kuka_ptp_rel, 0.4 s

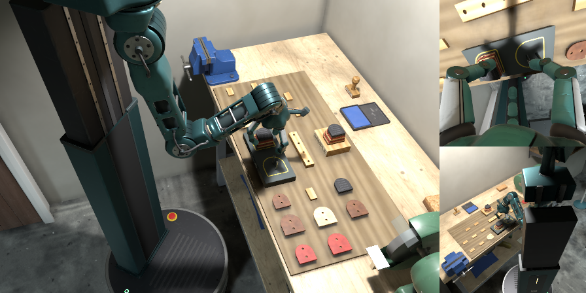R joints -27 4 125 34 -103 137, 338 203 953, 0 0 -100, -7 -100 0, 68, tips 0 -43 152, 37 21 152, -37 21 152. Torso joints 750. Base. Camera 550 -613 1870, -28 60 -75, 91 41 -1

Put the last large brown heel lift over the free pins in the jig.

PTP_REL {A1 16.97, A2 3.77, A3 -5.04, A4 4.50, A5 -4.22, A6 -7.64}
GRIP(68.8)
